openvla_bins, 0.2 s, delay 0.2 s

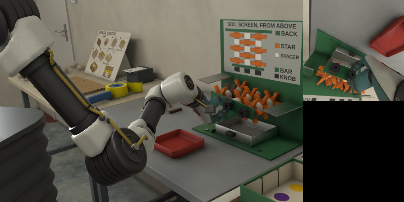R 231 15 1077, 82 -24 53, -8 85 51, 20, tips 19 29 124, 17 66 125, 5 62 125, -10 40 61, -21 40 55. Base. Camera 480, -8 -95 -30

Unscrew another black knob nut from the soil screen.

128 129 128 88 139 102 13 128 128 128 128 129 129 128 128 128 128 128 128 128 128 127 128 128 128
